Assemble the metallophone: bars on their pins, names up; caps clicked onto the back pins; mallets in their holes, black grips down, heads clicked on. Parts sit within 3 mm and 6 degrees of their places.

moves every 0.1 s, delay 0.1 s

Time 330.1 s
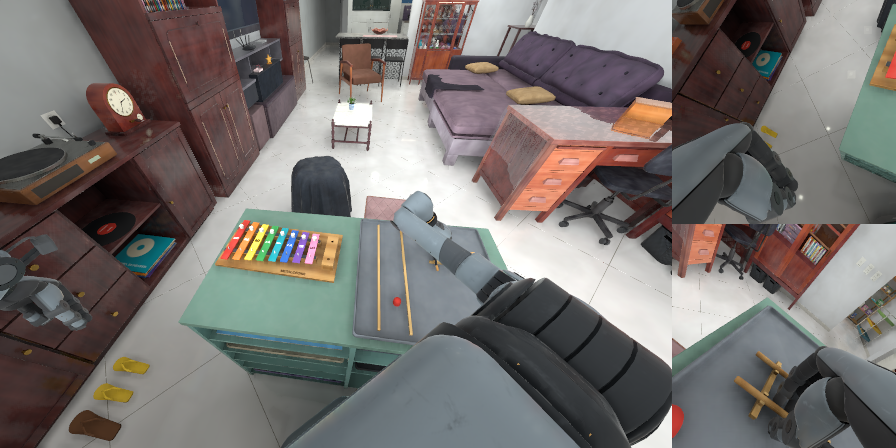C546 R590664385500600500599500485010t517533623i525560625m506560625r487540567e582604300 L371613296535590473572456447000t515461623i524451625m506451624r487458561e381586209 E468546

Rt500504500i500500499m500501500 Li500497500
Rt500504500 Li500497500
Rt500503499i500495499m500497499 Li500497500
Rt501507497i499491498m500494498r500500498 Li500497500
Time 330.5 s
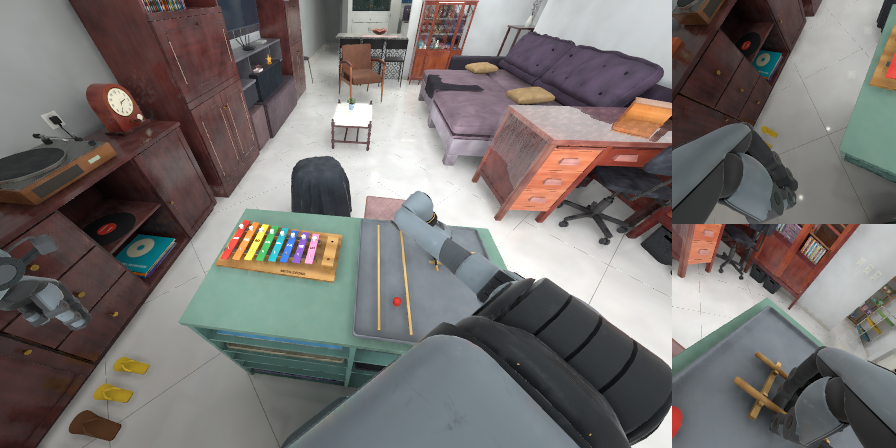C546 R590664385500600500599500485006t517537624i525559625m506560625r487540567e582604300 L371613296535590473572456447000t515461623i524451625m506451624r487458561e381586209 E468546

R500499500t501511496i499489497m500492497r500500497 Li500497500
R500495500t501511496r500500497 Li500497500
R499491500r500500497 Li500497500
R499489499r500500497 Li500497500
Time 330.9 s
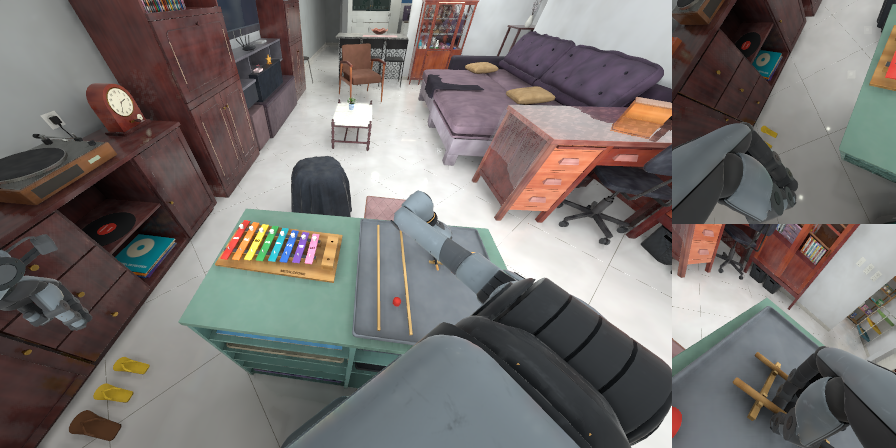C546 R590664385500600500599500485003t517537623i524557625m506557624r487540564e582604300 L371613296535590473572456447000t515461623i524451625m506451624r487458561e381586209 E468546

R500489499t502512496m500495498r500500497 Li500497500
R501489500 Li500497500
R501491500r500500497 Li500497500
Li500497500
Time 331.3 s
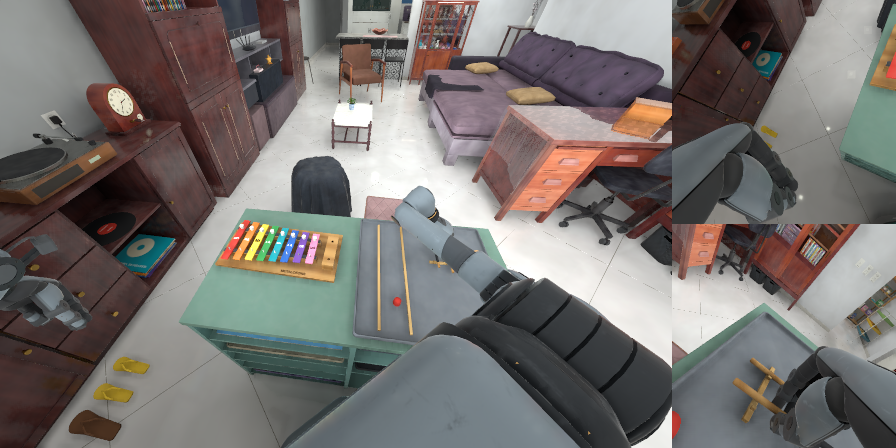C546 R590659385500600500599500485003t517537623i524556625m506557624r487541561e584603300 L371613296535590473572456447000t515461623i524451625m506451624r487458561e381586209 E468546

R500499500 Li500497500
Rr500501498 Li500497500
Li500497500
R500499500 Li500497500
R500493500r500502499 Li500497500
